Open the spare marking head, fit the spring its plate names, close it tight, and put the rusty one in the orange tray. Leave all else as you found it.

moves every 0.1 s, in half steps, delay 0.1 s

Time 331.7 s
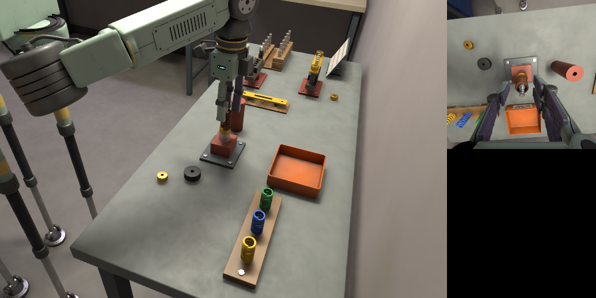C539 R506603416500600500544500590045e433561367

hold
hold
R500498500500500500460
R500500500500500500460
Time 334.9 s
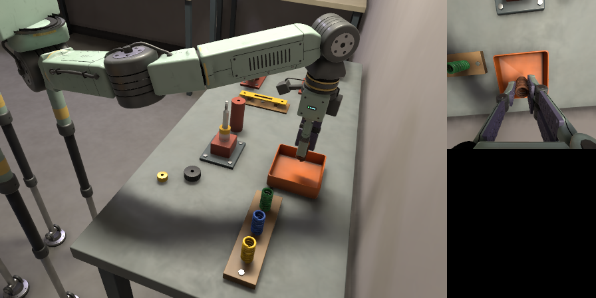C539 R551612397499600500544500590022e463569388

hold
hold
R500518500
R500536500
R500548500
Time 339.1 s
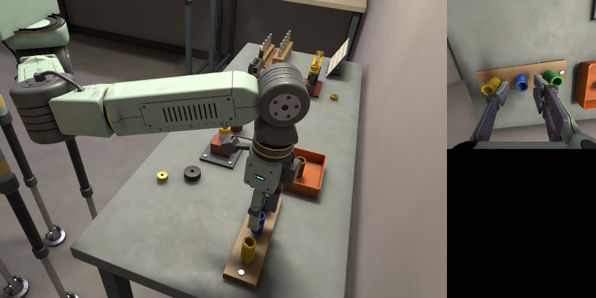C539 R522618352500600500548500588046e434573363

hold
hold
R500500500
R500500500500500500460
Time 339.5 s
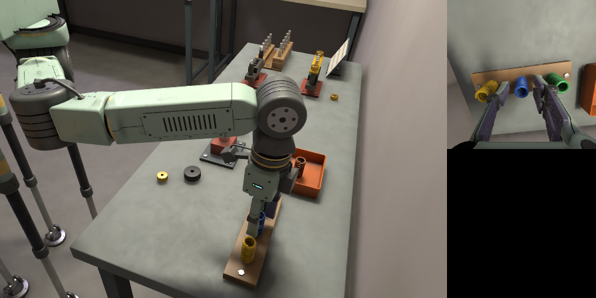C539 R522621352500600500547500588046e433575363

R500500500500500500460
R500500500500500500460
R500500500500500500460
R500500500500500500466
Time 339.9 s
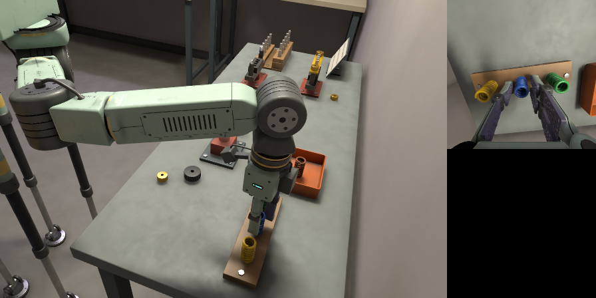C539 R522621352500600500547500588030e433575363

hold
hold
hold
hold
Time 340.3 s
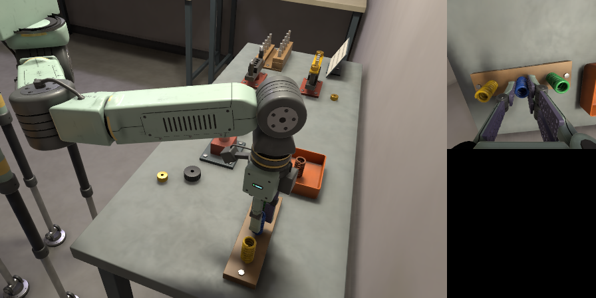C539 R522621352500600500547500588022e433575363

hold
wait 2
R500486500
R500470500
R500446500
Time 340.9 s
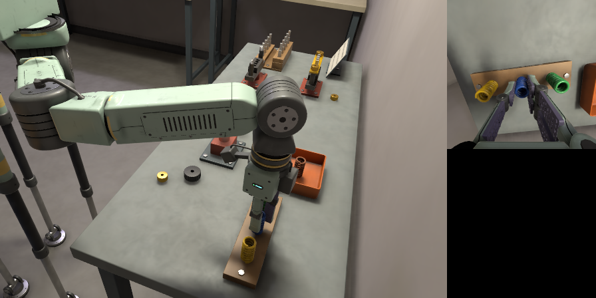C539 R522621352500600500547500588022e433574363

R500428502
R497416516
R493412531
R488408545
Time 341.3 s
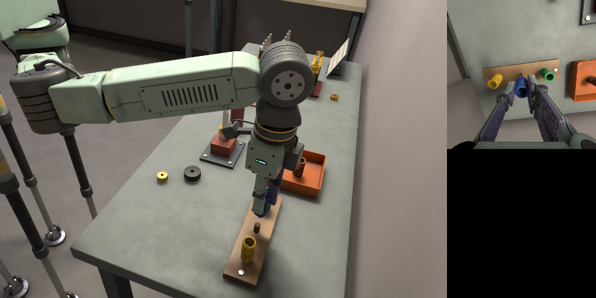C539 R522607353500600500547500588022e435568365

R485410557
R482416574
R479430582
R476450594
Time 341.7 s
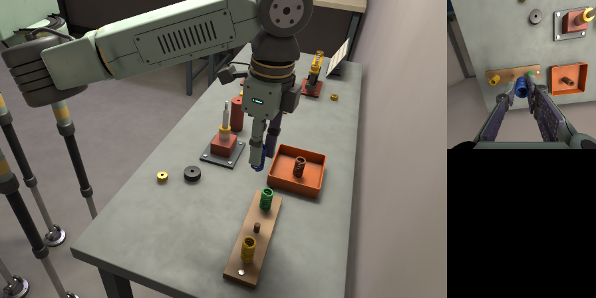C539 R519588365500600500547500588022e434558369

R474474602
R473490611e488480505
R473498613
R471500613
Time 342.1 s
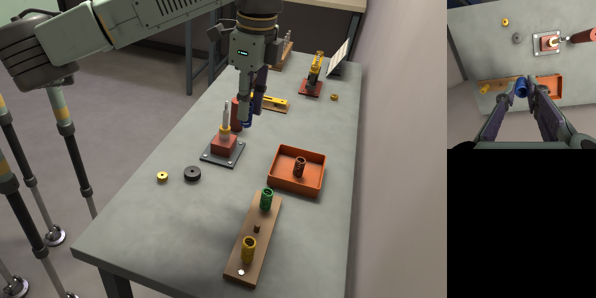C539 R513580386501600499547501588022e431552370

R473502609
R476506594
R481512582
R488522551
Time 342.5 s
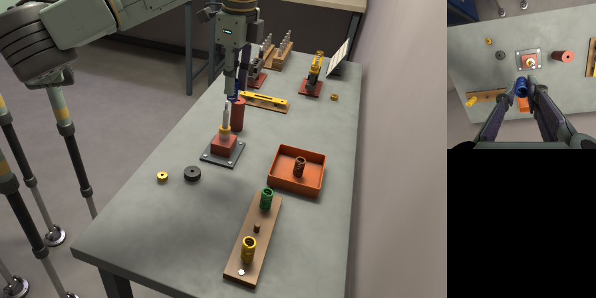C539 R508581409500600499547501588022e431549372

R494528525
R499520506
hold
hold
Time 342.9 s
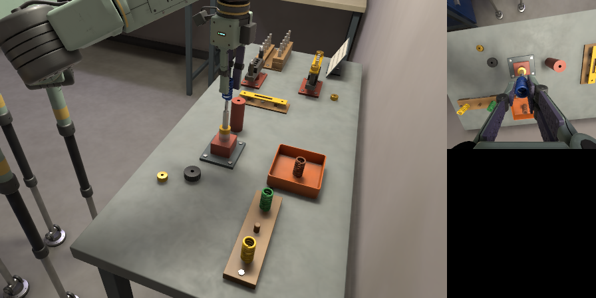C539 R506585416500600500547500588022e432550372

R500500500
R500504500
R500514500
R500526500
R500536500e497510492
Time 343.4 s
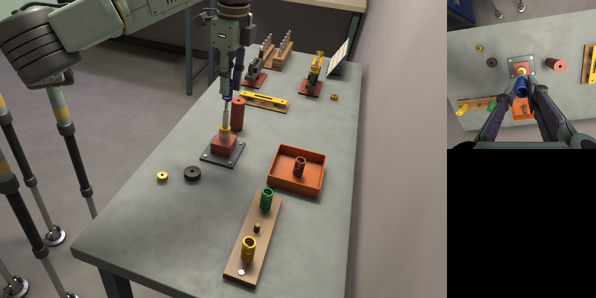C539 R506586416500600500547500588022e432551371

R500540500e497510492
R500542500
R500542500
R500546500
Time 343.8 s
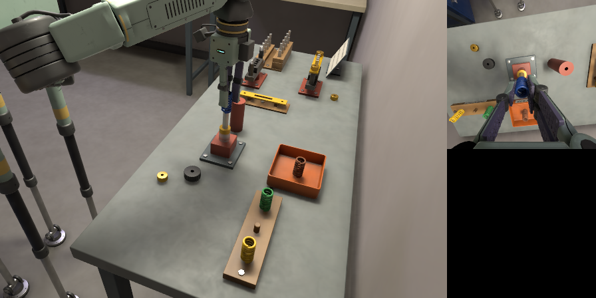C539 R506595416500600500547500588022e431554369

R500546500
R500536500
R500526500
R500514500
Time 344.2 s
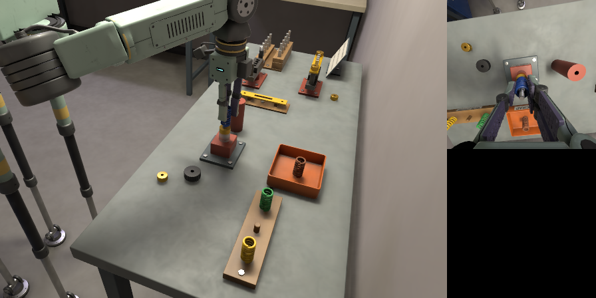C539 R506604416500600500547500588022e432558367

hold
hold
R500504500500500502520
hold
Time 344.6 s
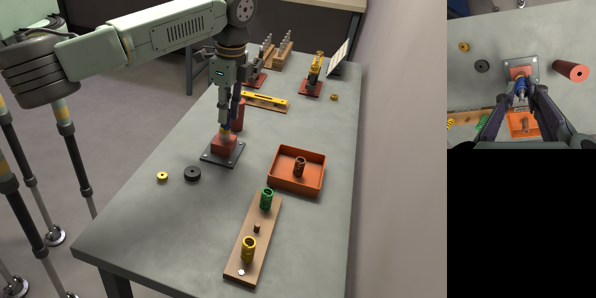C539 R506605416500600500547500588022e432559367

hold
hold
hold
hold
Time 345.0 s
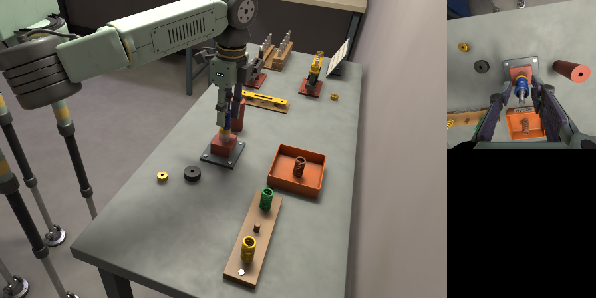C539 R506606416500600500547500588042e432559367

R500490500
R500472500
R500452502
R503434508
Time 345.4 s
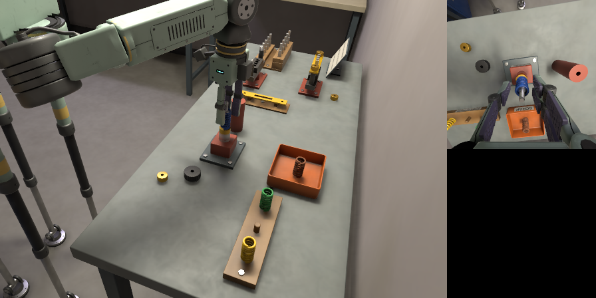C539 R506603416500600500547500588042e432558368

R510438529500490500500
R521460560500470500500
R529484586500456500517
R532502598498448500500e568500550
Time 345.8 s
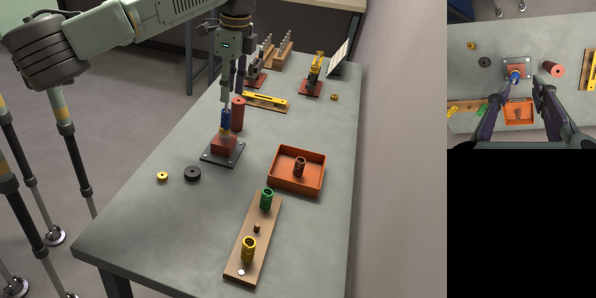C539 R508591423500600500538500592042e437553373

R530522592500446500500e564510545
R524546574500444498500
R516558543500454498500
R506552522502468500500
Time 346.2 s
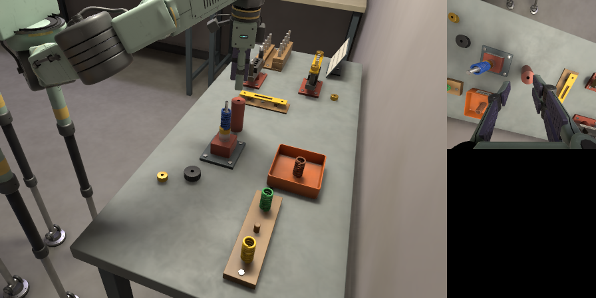C539 R514595441500600499500501600043e450556382

R502532506502482500500
R500514500
hold
hold
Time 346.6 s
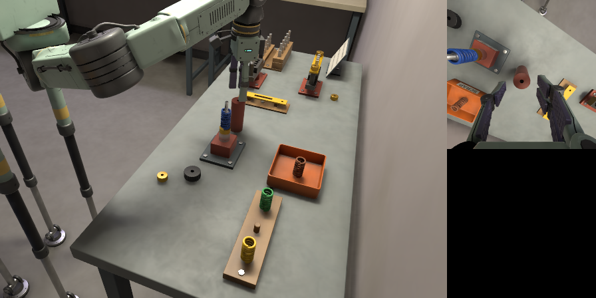C539 R515603444500600500484500599059e453561382

R500516500
R500534500
R500548500
R500552500
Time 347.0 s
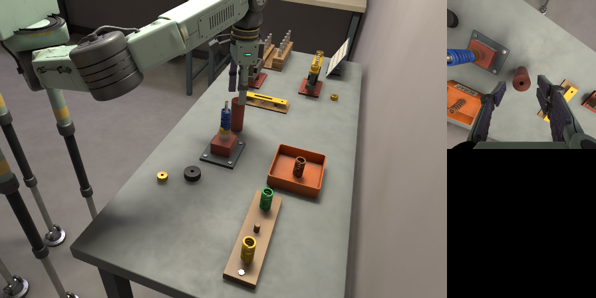C539 R515607444500600500484500599059e453562381

R500546500
R500536500
R498518500
R500504500
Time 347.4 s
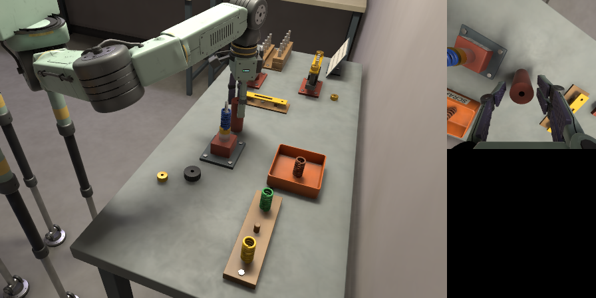C539 R515617444500600500484500599059e454567379

hold
R500500500500500500460
R500500500500500500460
R500500500500500500460
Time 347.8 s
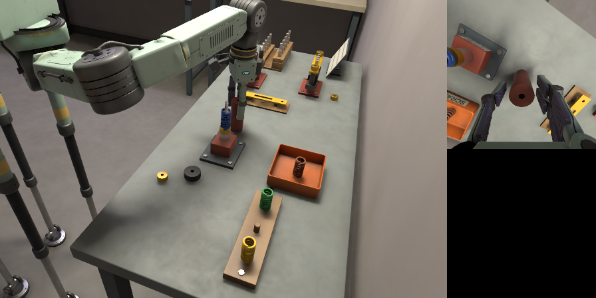C539 R515617444500600500484500599055e454567379

R500500500500500500460
R500500500500500500460
R500500500500500500463
hold
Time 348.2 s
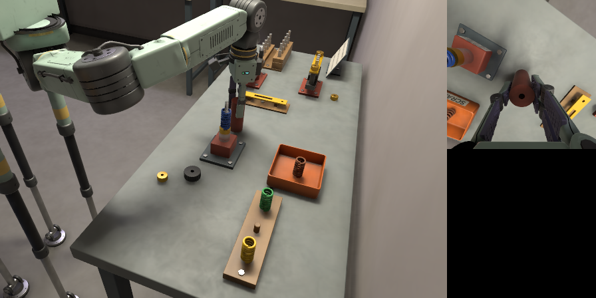C539 R515617444500600500484500599037e454567379

hold
hold
hold
R500482500
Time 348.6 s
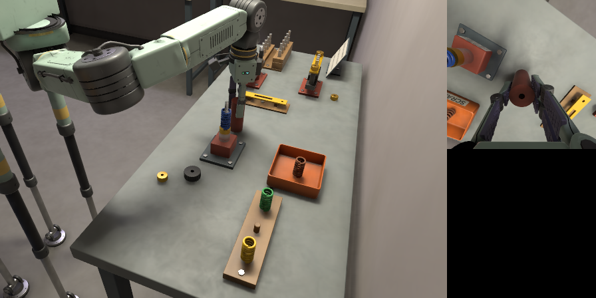C539 R515617444500600500484500599036e454567379

R500458500
R500428500
R500406500
R500390500
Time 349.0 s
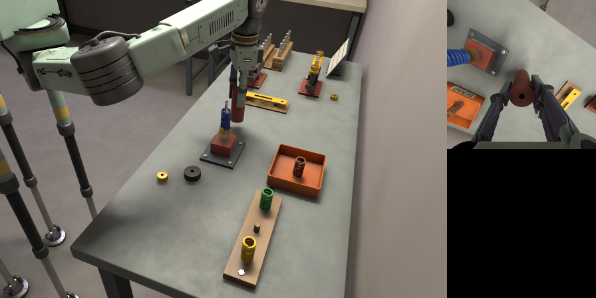C539 R515606444500600500484500599036e453564380

R500384498
R495388486
R490398471
R481428439e463470485
